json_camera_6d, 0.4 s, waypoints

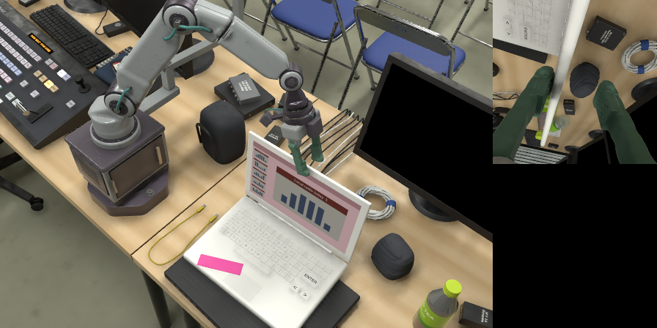R 144 -4 1114, 25 79 55, 64 -56 52, 41. Camera 1127, 0 -64 -77
{"arm": {"position": [0.144, -0.004, 1.114], "rotation": [-0.730, -0.223, 0.646, 0.637, -0.564, 0.525], "gripper": 0.041}}

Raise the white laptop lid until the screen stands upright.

{"arm": {"position": [0.171, -0.023, 1.139], "rotation": [-0.746, -0.205, 0.633, 0.633, -0.513, 0.579], "gripper": 0.041}}
